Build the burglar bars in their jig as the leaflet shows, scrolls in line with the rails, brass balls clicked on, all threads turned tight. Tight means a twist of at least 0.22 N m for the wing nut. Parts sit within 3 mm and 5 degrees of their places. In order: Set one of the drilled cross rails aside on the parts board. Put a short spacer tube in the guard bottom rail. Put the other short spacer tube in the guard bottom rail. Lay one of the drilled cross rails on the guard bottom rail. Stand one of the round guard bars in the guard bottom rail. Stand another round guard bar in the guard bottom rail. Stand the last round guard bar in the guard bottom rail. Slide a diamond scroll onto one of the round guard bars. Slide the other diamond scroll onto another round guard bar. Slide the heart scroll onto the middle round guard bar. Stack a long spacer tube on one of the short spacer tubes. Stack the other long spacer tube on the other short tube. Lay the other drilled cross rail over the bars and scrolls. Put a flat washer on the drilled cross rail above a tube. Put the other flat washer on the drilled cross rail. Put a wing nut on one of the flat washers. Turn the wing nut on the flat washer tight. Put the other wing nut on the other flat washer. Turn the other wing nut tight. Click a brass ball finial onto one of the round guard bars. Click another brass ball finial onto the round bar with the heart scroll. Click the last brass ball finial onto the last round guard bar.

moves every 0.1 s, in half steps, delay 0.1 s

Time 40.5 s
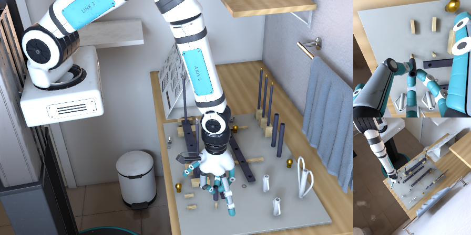C534 R519695455500600500580500560010t500488645i600467639m509511645r492510645l399467638e479536465

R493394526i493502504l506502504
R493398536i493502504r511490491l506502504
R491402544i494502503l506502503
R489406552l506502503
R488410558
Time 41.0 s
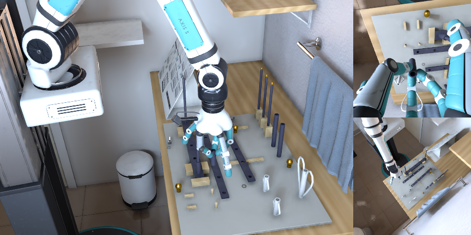C534 R517667464500600500580500560010t500488645i591470644m509511645r492510645l408470643e460518475

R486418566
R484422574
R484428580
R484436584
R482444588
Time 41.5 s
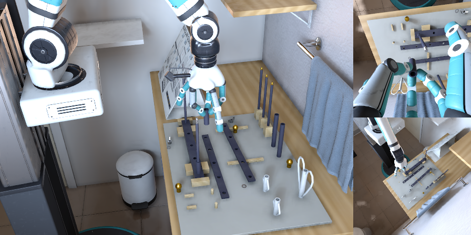C534 R513646485500600500580500560010t500488645i589471645m509511645r492510645l410471645e442508485

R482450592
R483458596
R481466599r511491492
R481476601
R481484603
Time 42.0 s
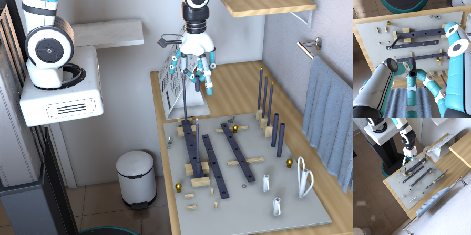C534 R508634511500600499580500560010t500488645i589471645m509511645r492510645l411471645e433506490

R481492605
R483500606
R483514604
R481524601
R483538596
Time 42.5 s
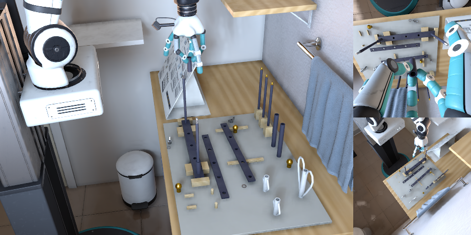C534 R503635541500600499580500560010t500488645i589471645m509511646r492510645l411471645e437508499

R484548588t500516490r511491492
R488548566
R491542542
R494526518
hold
